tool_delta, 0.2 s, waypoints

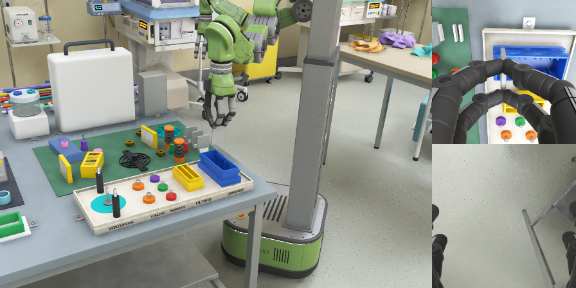R -35 533 2138, 0 100 0, -32 0 -95, 126, tips 18 -74 147, 18 74 147, -18 74 147, -18 -74 147. L 24 496 1189, 0 100 0, 51 0 -86, 0, tips 19 3 144, 18 -6 145, -18 -6 144, -18 5 145. Base. Camera 650, 1 43 90, 100 -3 0

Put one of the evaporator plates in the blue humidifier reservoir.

R500500500 L484560501499499499500t500479487i500533478m500530479r500468478 B500500500
